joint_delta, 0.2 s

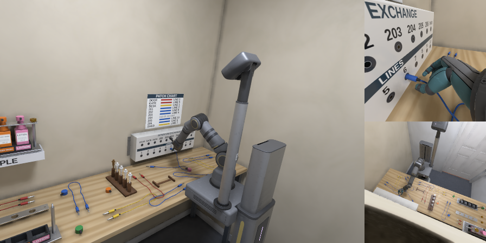R joints -15 45 -18 101 85 -29 18, 613 -110 109, 71 0 -71, -1 -100 0, 16, tips 13 20 104, 13 59 105, 5 37 60. Torso joints 577. Base. Camera -523 953 777, 69 -67 -26, -67 -73 11

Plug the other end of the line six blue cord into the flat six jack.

R466428489591498450493501t500500500i500500500m500500502 B500500500
